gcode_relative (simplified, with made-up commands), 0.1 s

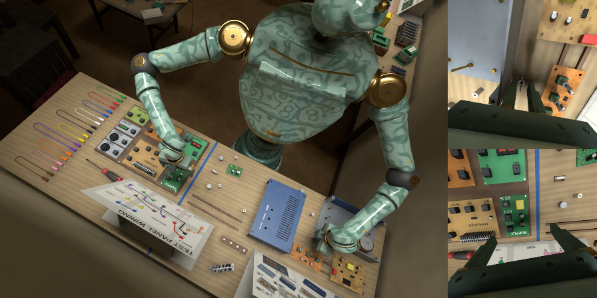R 394 -313 130, 0 1 -100, 0 100 1, 110. L 436 322 29, -8 1 -100, 98 -16 -8, 21. Base. Camera 691 -104 1034, -45 -7 -89, -33 94 10

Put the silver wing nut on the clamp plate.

T2 G91 G1 X-0.4 Y0.2 Z-3.6
